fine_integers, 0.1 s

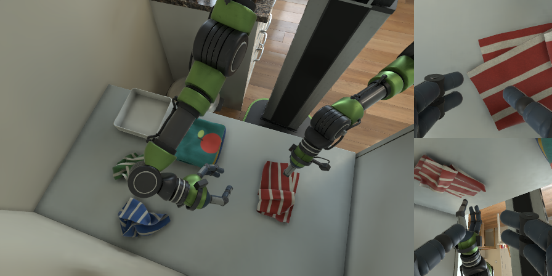R 594 -148 192, -60 43 -67, -54 -84 -6, 36, tips 0 -27 145, 12 26 147, -12 26 147. L 412 42 54, 0 0 -100, 97 -22 0, 42, tips 0 30 146, 12 -29 147, -12 -29 147. Base. Camera 709 -109 831, -32 -20 -93, -43 90 -5
59384,-14758,19248,-25454,7190,10967,3638,0,-2718,14539,1152,2635,14677,-1151,2625,14668,41188,4246,5422,24565,19570,12,4169,0,2998,14571,1151,-2869,14683,-1152,-2892,14669,0,0,0

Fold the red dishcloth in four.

59389,-14760,19233,-25458,7197,10963,3639,0,-2788,14579,1151,2670,14691,-1152,2662,14682,40984,4019,4039,25215,18559,93,2647,0,2305,14373,1152,-2374,14535,-1151,-2397,14522,21,-1,0
